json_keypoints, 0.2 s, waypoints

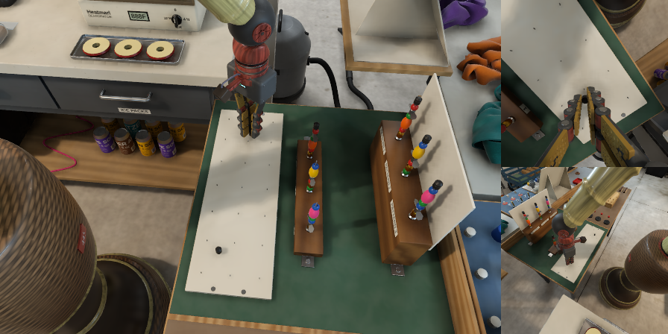R 601 177 35, 0 0 -100, -63 77 0, 9. Camera 514 -365 665, 9 57 -82, 99 -16 -1
{"arm": {"points": [601.3, 176.9, 155.1, 610.5, 165.8, 35.1, 592.2, 188.1, 35.1]}}

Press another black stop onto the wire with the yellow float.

{"arm": {"points": [606.2, 167.6, 189.4, 611.4, 159.1, 69.4, 600.9, 176.1, 69.4]}}
